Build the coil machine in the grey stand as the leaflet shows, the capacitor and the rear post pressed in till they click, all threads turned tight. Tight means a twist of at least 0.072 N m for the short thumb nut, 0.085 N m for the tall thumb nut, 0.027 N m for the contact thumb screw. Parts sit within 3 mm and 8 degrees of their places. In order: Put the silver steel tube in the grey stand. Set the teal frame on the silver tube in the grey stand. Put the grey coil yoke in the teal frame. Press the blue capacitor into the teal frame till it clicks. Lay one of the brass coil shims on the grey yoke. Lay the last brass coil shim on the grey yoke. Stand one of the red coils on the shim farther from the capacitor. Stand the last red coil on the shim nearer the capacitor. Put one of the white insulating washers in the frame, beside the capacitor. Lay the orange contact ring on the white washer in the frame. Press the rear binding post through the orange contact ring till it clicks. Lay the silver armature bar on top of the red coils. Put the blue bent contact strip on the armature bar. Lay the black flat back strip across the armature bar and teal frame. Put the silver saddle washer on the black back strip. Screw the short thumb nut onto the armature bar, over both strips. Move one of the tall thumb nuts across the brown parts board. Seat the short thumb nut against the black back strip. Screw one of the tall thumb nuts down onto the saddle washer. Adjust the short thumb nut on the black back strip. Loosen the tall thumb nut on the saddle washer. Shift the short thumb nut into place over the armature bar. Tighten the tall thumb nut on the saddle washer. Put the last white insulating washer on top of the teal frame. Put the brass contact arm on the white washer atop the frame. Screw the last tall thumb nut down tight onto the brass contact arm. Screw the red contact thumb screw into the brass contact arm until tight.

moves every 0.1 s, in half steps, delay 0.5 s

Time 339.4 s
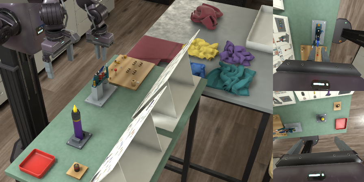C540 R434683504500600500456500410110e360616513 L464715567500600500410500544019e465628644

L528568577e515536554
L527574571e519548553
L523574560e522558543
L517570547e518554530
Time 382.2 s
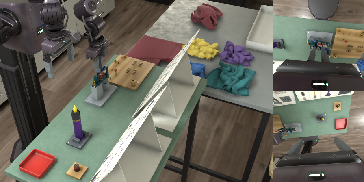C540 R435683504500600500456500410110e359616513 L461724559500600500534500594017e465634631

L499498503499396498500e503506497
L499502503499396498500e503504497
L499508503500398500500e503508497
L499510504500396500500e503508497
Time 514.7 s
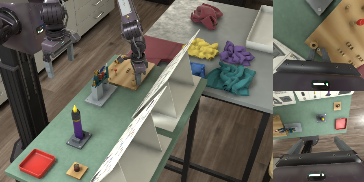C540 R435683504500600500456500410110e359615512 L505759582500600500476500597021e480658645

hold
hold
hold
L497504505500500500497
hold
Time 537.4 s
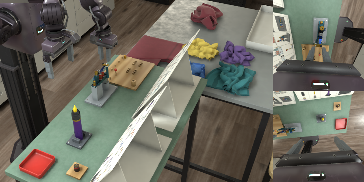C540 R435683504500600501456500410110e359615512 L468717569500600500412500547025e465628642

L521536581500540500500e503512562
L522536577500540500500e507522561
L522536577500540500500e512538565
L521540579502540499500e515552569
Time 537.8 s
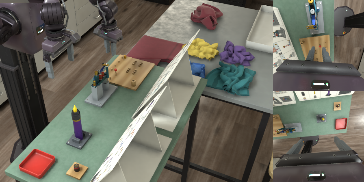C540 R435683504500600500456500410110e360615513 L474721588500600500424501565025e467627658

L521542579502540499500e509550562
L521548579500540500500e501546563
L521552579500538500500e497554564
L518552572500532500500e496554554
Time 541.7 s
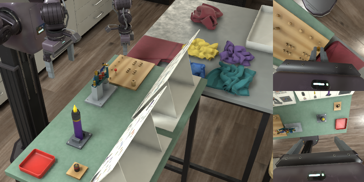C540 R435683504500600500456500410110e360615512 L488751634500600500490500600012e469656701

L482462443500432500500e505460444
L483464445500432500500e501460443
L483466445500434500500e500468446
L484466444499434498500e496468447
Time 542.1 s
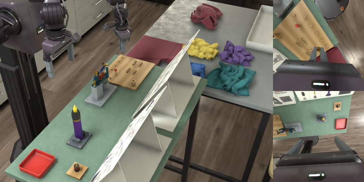C540 R435683504500600500456500410110e360615512 L485739621500600500456500590012e472650692

L483468447500434500500e494470447
L483468447498434501500e495476449
L483470445498434501500e490474447
L482468443500432500500e490478442
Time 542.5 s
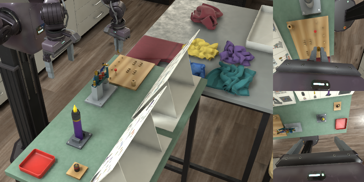C540 R435683504500600500456500410110e359615512 L481730608500600500417500556012e473641680

L481468441499432498500e487478439
L482470436499434498500e483478438
L481470433500438500500e485488433
L478472429498442501500e487498433
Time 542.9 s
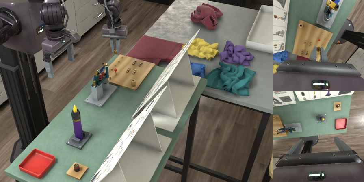C540 R435683504500600500456500410110e359615513 L477723595500600500400500509012e472635669

L480482437498452501500e480492437
L484490448500464500500e478492444
L491500465499480498500e489502459
L493510479497492499500e500510475
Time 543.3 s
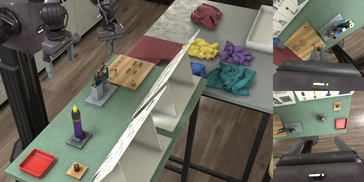C540 R435683504500600500456500410110e359615512 L474717581500600500409500459012e468629656

L496510493
hold
hold
hold
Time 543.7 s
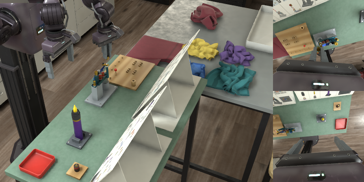C540 R435683504500600500456500410110e359615513 L470713567500600501427500432012e464627642

hold
hold
L501498504
L502500506
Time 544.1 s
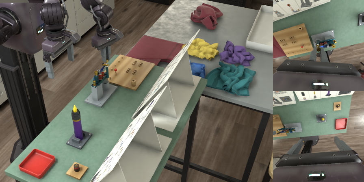C540 R435683504500600500456500410110e359615512 L469715565500600500428500430012e464628639

hold
hold
hold
hold
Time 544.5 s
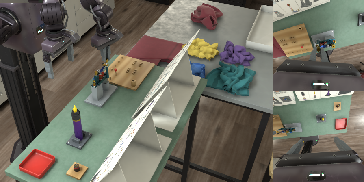C540 R435683504500600500456500410110e359615512 L469715565500600500428500430012e464628639

L497502505
L497504505
L499506504
L499506504
L499506503
L499506503
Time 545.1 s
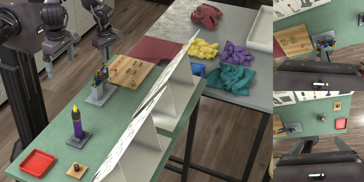C540 R435683504500600500456500410110e359615512 L470715565500600500428500430012e464628640

L499508503
L499508503
L499508503
L499498503
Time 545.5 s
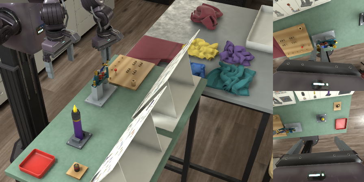C540 R435683504500600500456500410110e359615512 L470717566500600500428500430012e465629640

hold
hold
hold
hold
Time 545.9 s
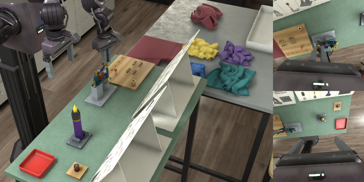C540 R435683504500600500456500410110e359615512 L470718566500600500428500430012e466630639

hold
L497500503500544500500
L499500503500586500500
L499500503500600500500e478478490
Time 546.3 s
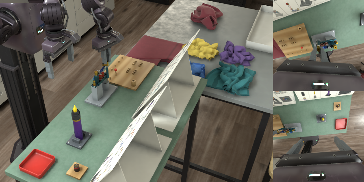C540 R435683504500600500456500410110e359615512 L470718566500600500428500430012e466630639

L498502501502602499500
L496502501502602499500
L499502503500602500500e477480493
L499502503500602500500
L499502503500602500500
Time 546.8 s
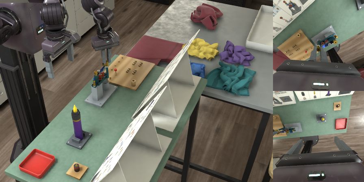C540 R435683504500600500456500410110e359615512 L470718566500600500406500466012e464628639

L499502503500602500500e474480489
L499502503500602500500
L497502503500602500500
L499500503500602500500
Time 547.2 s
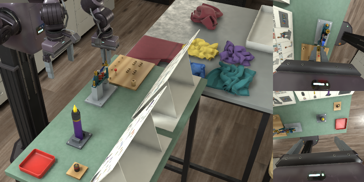C540 R435683504500600500456500410110e359615512 L470718565500600500406500533012e459623638

L499500503500602500500e489496491
L497500503500602500500e500502494
L497500503500602500500e505506494
L499500503500602500500e505506494
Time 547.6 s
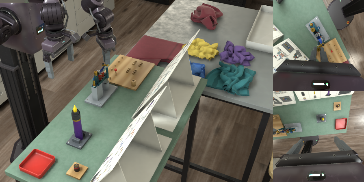C540 R435683504500600500456500410110e359615512 L470718565500600500466500594012e453618637

L499500503501602502500e498502492
L497500503500602500500e500502494
L497500503500602500500e503504495
L499500503500602500500e502504493
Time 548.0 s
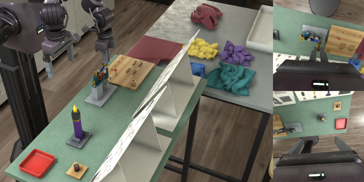C540 R435683504500600500456500410110e360615512 L470718565501600500533500594012e450616636

L499500503500602500500e500504494
L497500505500602500500e503504495
L497500505500602500500e505506494
L499500503501602502500e502504493
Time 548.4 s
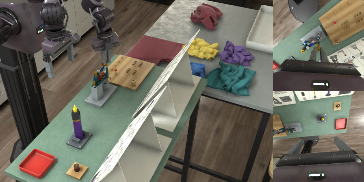C540 R435683504500600500456500410110e359615512 L469718565500600499594500534012e450616636

L499500504501602502500e500504492
L497500505500602500500e498502494
L497500505500602500500e493498492
L499500504500604500510
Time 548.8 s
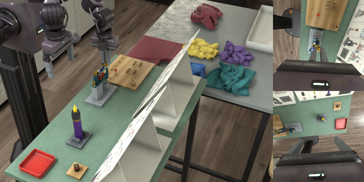C540 R435683504500600500456500410110e359615512 L469718565500600499591500458012e450616637

L499500504502604499500
L499500504502594499500
L499500503500558500500
hold
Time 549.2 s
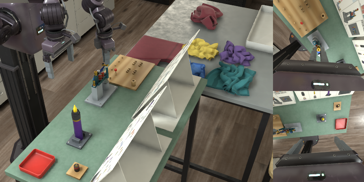C540 R435683504500600500456500410110e359615512 L469718565500600500543500410012e450616636

L501498504500502500500
hold
hold
L497500503
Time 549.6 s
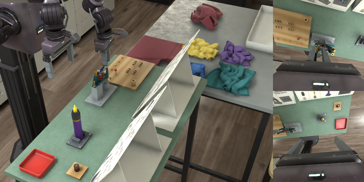C540 R435683504500600500456500410110e359615512 L469719565500600500463500407022e444613634

hold
hold
hold
L499498503500456500500
L499498503500412500500
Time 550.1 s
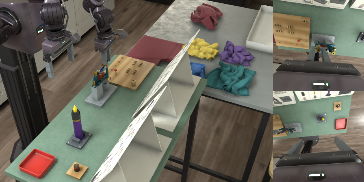C540 R435683504500600500456500410110e360615512 L469718565500600500460500408022e443613634

L501498502500400500500
L501500502500400500500
L499500503499398498500
L497498505499398498500
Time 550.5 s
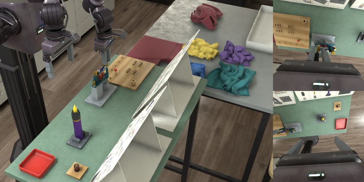C540 R435683504500600500456500410110e359615512 L469719565500600500464500407022e443613634

L497498505499398498500
L499498503500398500500
L501498502498398501500
L499500503499398498500
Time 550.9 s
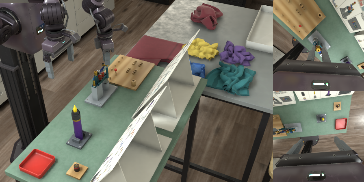C540 R435683504500600500456500410110e359615512 L469719565499600500539501408022e450616636

L499500504499398498500
L499500503500398500500
L499498503500398500500e518522497
L497498503500398500500
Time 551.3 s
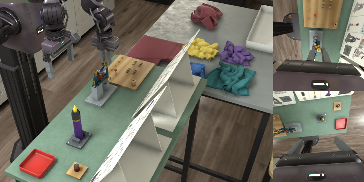C540 R435683504500600500456500410110e359615512 L469718565499600500593500463022e457621638

L497500503500398500500
L499500503499398498500e511518494
L499498504499398498500e500504494
L499498503500398500500e500502494
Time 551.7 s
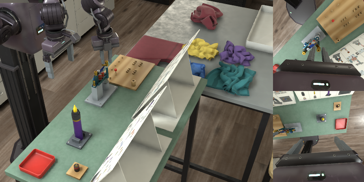C540 R435683504500600500456500410110e359615512 L469719565500600500592500540022e463626639

L499498503500398500500e500502494
L499500503500398500500e501504496
L499500504500398500500e499502496
L499498504500398500500e496498495
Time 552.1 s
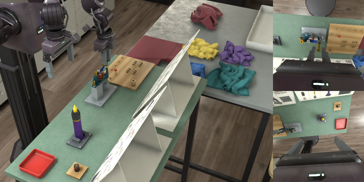C540 R435683504500600500456500410110e359615512 L469719565500600500545500589022e466631639

L499498503499398498500e498500494
L499500503499398498500e500502494
L497500503500400500500e501504496
L497498503500398500500e499500496
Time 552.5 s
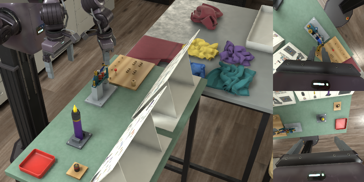C540 R435683504500600500456500410110e359615512 L469719565500600500460500591022e466631639

L499498504500398500500e501504496
L499498504500398500487e499500496
L499500503500398500500
L499498503499406498500e510514497
